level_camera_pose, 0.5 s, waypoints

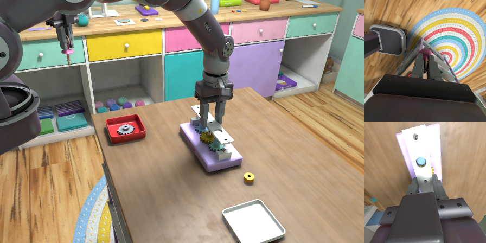R 97 494 776, 0 100 -1, 93 1 37, 37. L -390 382 1065, 1 100 0, 61 0 79, 14. Base. Camera 594, 1 54 84, 100 -3 0
R524624444500600499593501537037 L403595516501600500561500579014 B500500500

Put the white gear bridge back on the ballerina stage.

R524627444500600500593500536027 L403595516501600500561500579009
